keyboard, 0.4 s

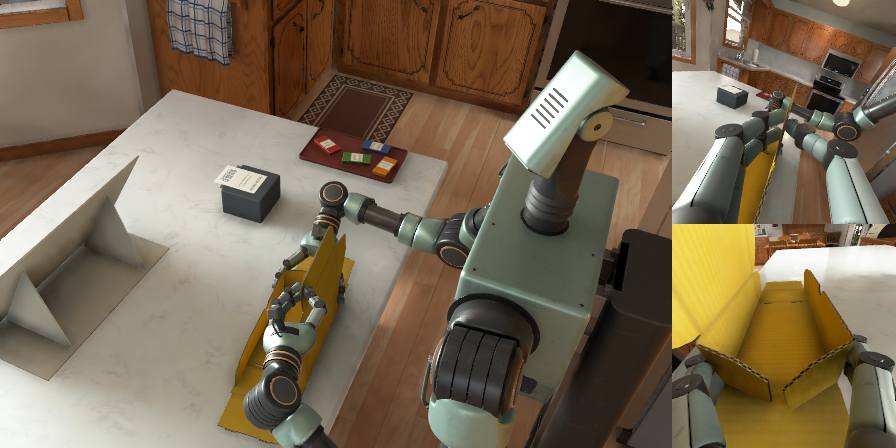R -18 1108 996, -26 37 -89, -96 0 28, 126, tips 0 -81 141, 12 64 149, -12 64 147. L -20 909 809, 16 5 99, 95 -28 -14, 0, tips 0 9 145, 12 -6 146, -12 -8 147. Base. Camera 2073, 3 67 74, 100 -4 0

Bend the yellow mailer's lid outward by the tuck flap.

R> x13 L> f4 w2 k3 q1 l22 thumb 0 -10 -7 index 0 7 -4 middle 0 9 -6
